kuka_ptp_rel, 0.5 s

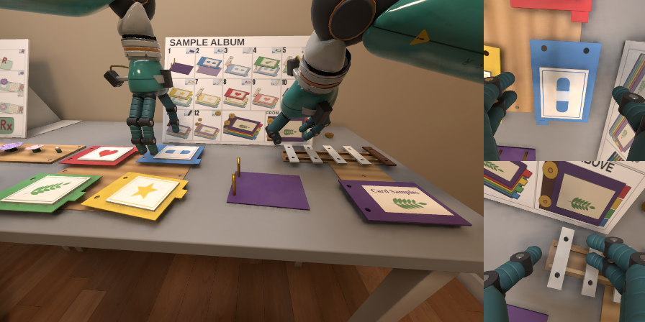R joints 63 43 -50 114 -148 95 -36, 537 -136 58, 60 -8 -80, 16 -96 21, 50, tips 0 -34 146, 12 32 147, -12 32 147. L joints 84 43 -63 74 83 -93 -140, 556 156 55, -2 1 -100, 99 -13 -2, 109, tips 0 64 145, 12 -62 147, -12 -63 147. Torso joints 473. Base. Head -3 30. Camera 198 -5 190, 87 -4 -50, -5 -100 0

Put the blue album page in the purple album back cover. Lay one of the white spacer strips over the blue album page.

R: PTP_REL {A1 -1.42, A2 -0.03, A3 -1.16, A4 -1.38, A5 -1.10, A6 -2.63, A7 -0.46}
R: GRIP(49.8)
L: PTP_REL {A1 -1.73, A2 -0.89, A3 -0.35, A4 -0.11, A5 -1.05, A6 1.88, A7 0.21}
L: GRIP(109.3)
